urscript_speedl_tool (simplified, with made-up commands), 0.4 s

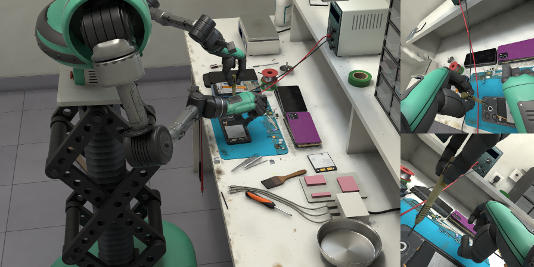R 161 1073 1592, 58 79 19, 75 -62 25, 15, tips 17 26 106, 17 68 108, 7 44 74, -10 40 66, -21 39 59. L 89 995 1668, 1 100 -3, -77 -1 -63, 7, tips 15 -36 124, 24 -57 125, 6 -58 125, -10 -41 61, -21 -40 54. Base. Camera 1888, -1 58 81, 100 1 0

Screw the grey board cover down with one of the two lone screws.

right: speedl(in_tool([0.000, 0.000, 0.000, 0.00, 0.00, 0.00]), a=5)
right: rq_move(215)
right: set_thumb([0.000, 0.000, 0.000])
right: set_index([0.000, 0.000, 0.000])
right: set_middle([0.000, 0.000, 0.000])
right: set_ring([0.000, 0.000, 0.000])
right: set_little([0.000, 0.000, 0.000])
left: speedl(in_tool([-0.007, 0.003, 0.003, 0.08, -0.09, -0.01]), a=5)
left: rq_move(255)
left: set_thumb([0.000, 0.000, 0.000])
left: set_index([0.000, 0.000, 0.000])
left: set_middle([0.000, 0.000, 0.000])
left: set_ring([0.000, 0.000, 0.000])
left: set_little([0.000, 0.000, 0.000])
set_base([0.000, 0.000, 0.000])
